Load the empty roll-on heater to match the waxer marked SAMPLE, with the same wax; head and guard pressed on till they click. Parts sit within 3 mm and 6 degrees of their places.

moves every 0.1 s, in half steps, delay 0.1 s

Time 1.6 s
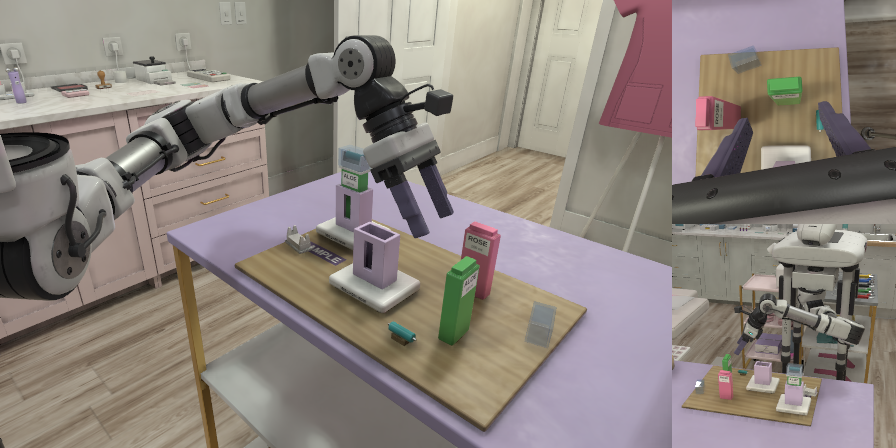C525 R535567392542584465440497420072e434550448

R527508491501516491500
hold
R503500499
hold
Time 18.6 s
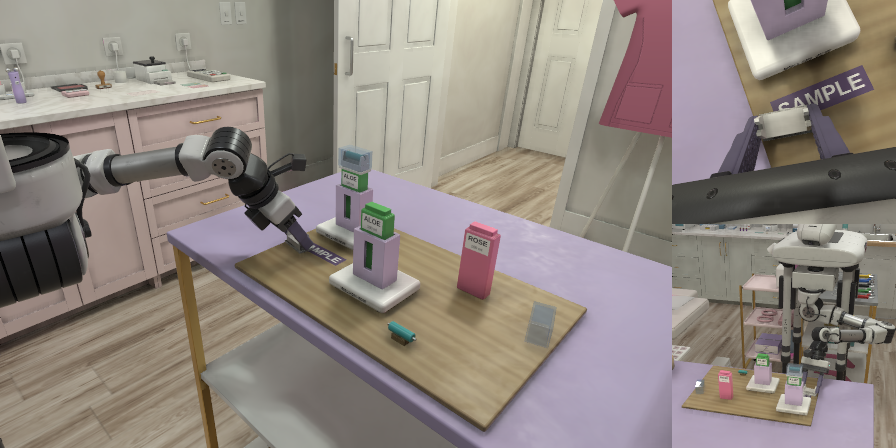C525 R483603449545584531558500419050e369571434

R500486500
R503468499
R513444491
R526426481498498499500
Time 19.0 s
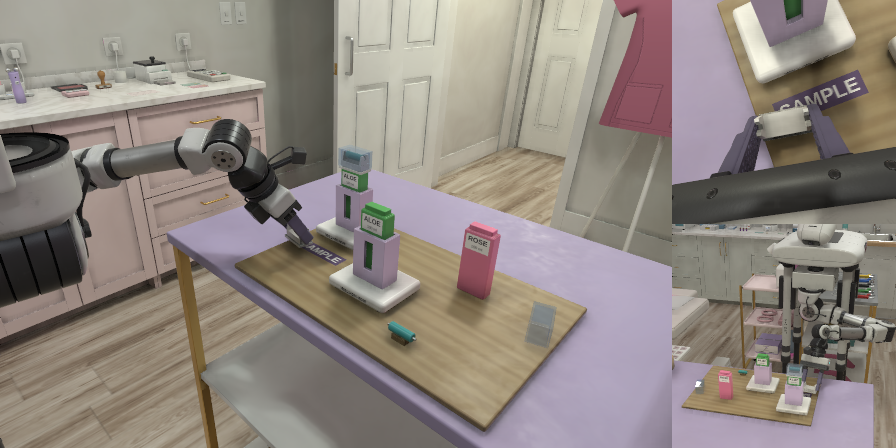C525 R484599449544584531558500419050e370570435

R539416468497494498500
R549414460498492496500
R555414459498492496500
R558414459496492495500
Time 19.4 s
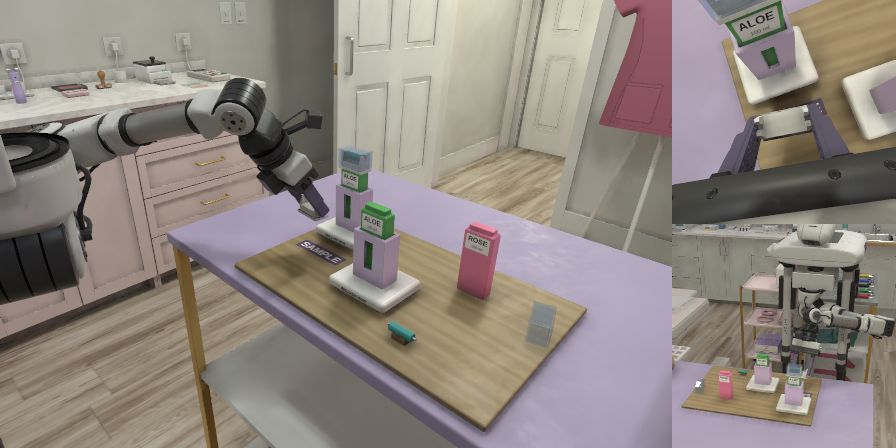C525 R492581442544584532561498421050e380559441

R560418455496492495500
R561422453498492496500
R567434448497492498500
R573448442495492497500
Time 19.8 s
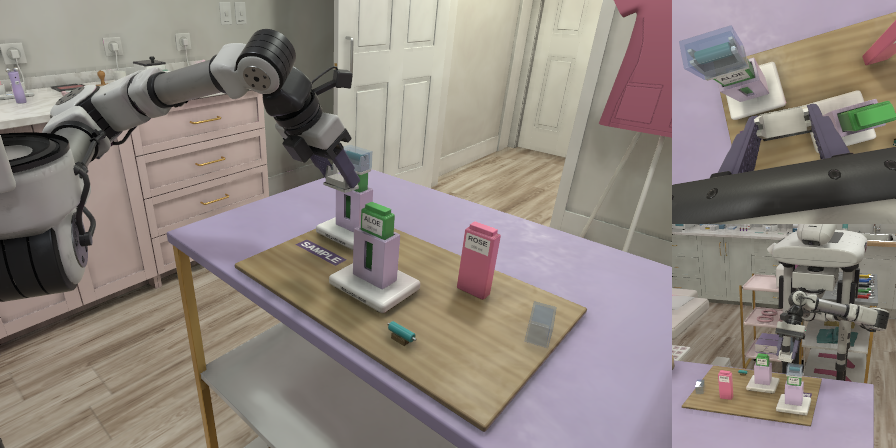C525 R504564432544583533566494425050e397544447

R576474442496492495500
R572496444498492496500
R551514461498494496500
R526522478
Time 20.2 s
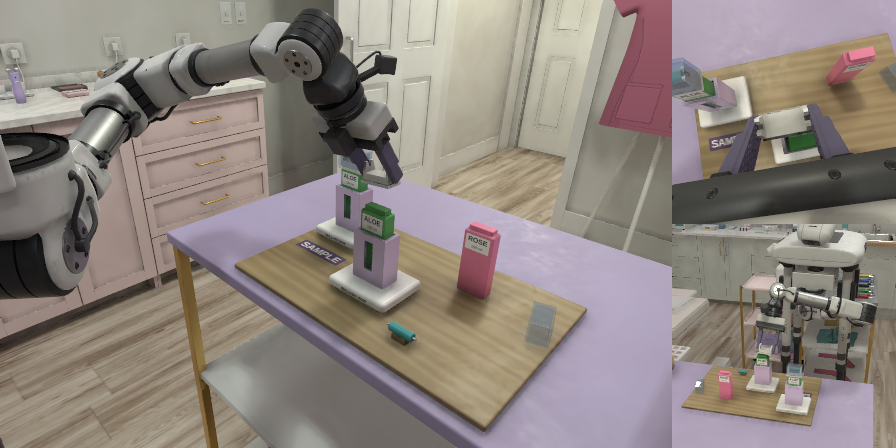C525 R519560420544583533570491429050e418534447

R509516494
hold
hold
hold
R490500494
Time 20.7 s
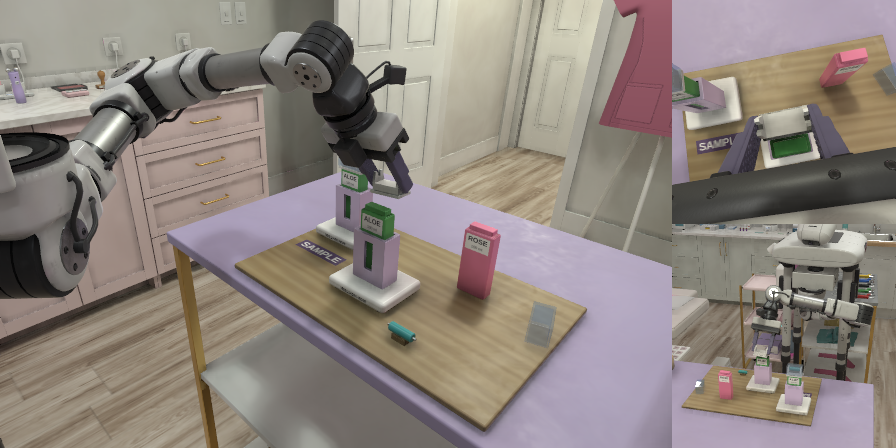C525 R521563419545583533571490430050e422534447

R484500485500498500500
R481502481
R483504482
R485506486499500502500
